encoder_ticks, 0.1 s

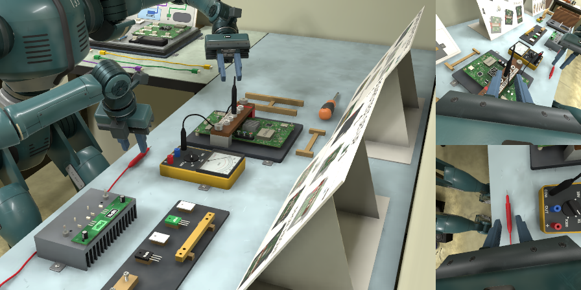R joints 70 33 -71 109 -87 83 140, 376 -23 847, -18 39 -90, 91 40 0, 31. L joints 99 97 -104 127 114 -31 148, 425 273 937, 60 -63 -50, -72 -69 0, 28. Torso joints 290. Base. Camera 1192 -788 1413, -54 71 -46, 80 61 0
2840,2418,1235,3293,1055,2992,3637,31,3176,3152,869,3497,3343,1698,3733,28,290,0,0,2048

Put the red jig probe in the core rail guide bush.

2803,2444,1246,3317,1036,2933,3692,31,3175,3152,868,3497,3343,1698,3732,28,290,0,0,2048
